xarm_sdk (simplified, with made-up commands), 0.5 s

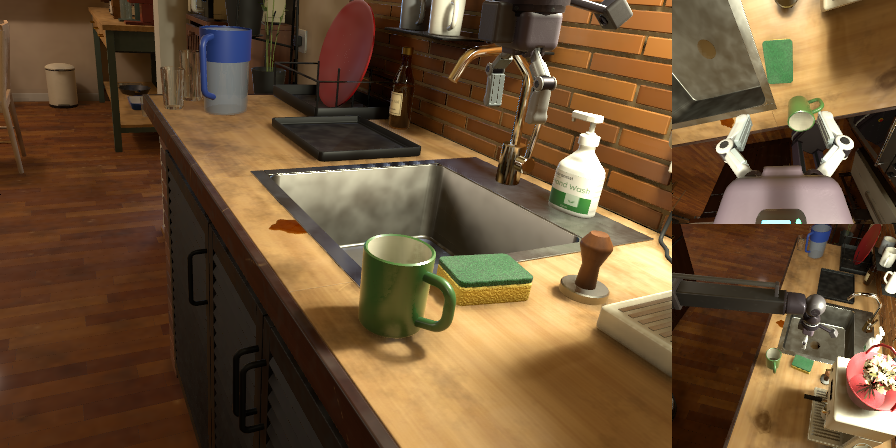R 678 899 214, 4 2 -100, 57 -82 0, 70. Camera 696 305 318, -29 87 -39, 94 35 8
arm.set_servo_cartesian([677.9, 898.9, 214.2, 180.0, -2.4, 34.6])
arm.set_gripper_position(848)

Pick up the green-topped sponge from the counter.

arm.set_servo_cartesian([679.9, 905.5, 214.4, 180.1, -2.6, 34.8])
